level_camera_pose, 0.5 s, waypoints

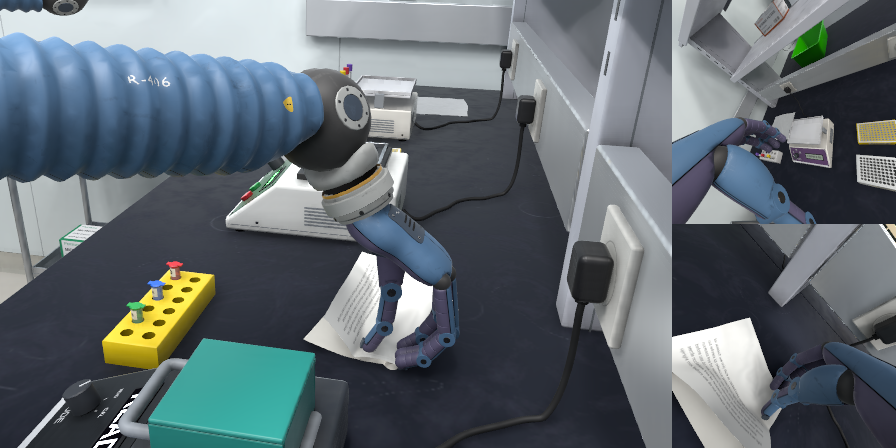R 61 356 525, -13 99 2, 97 14 -18, 19, tips 15 25 145, 23 58 142, 6 58 142, -11 59 137. L -121 -2 1250, 0 100 0, -82 0 -57, 116, tips 15 27 139, 23 -111 142, 6 -111 142, -10 -112 137. Camera 373, 1 40 92, 100 -2 0
R515589381487599502597514482019t500500500i500500500m500500500r500500500 L470500562500600500418500443116t500500500i500500500m500500500r500500500

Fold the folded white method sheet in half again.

R515589381487599502597513482045t496472498m499500500 L469500563500600500417500444116
